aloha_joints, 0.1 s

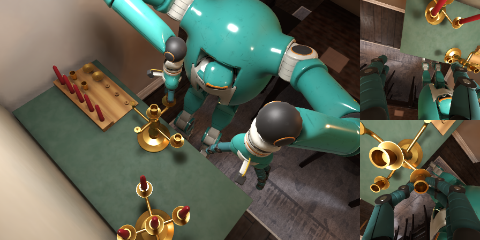R joints 136 61 -104 137 -69 63 60, 296 -100 259, 1 0 -100, -84 -55 -1, 20, tips 0 -19 145, 12 19 146, -12 19 146. L joints 114 63 -61 84 -73 114 -37, 489 209 443, 0 0 -100, 0 -100 0, 126, tips 0 75 145, 12 -74 147, -12 -74 147. Torso joints 459. Base. Camera 746 138 1014, -44 -17 -88, -52 85 10
[1.991, 1.096, -1.061, 1.466, -1.273, 1.991, -0.654, 1.00, 0.000, 0.075, 0.145, 0.012, -0.074, 0.147, -0.012, -0.074, 0.147, 2.373, 1.057, -1.817, 2.391, -1.209, 1.094, 1.049, 0.16, 0.000, -0.019, 0.145, 0.012, 0.019, 0.146, -0.012, 0.019, 0.146, 0.459, 0.000, 0.000, 0.000]

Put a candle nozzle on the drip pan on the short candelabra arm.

[1.997, 1.097, -1.059, 1.467, -1.272, 1.995, -0.650, 1.00, 0.000, 0.075, 0.145, 0.012, -0.074, 0.147, -0.012, -0.074, 0.147, 2.437, 1.055, -1.880, 2.391, -1.176, 1.055, 1.463, 0.04, 0.000, -0.008, 0.141, 0.012, 0.011, 0.143, -0.012, 0.010, 0.143, 0.457, 0.000, 0.000, 0.000]
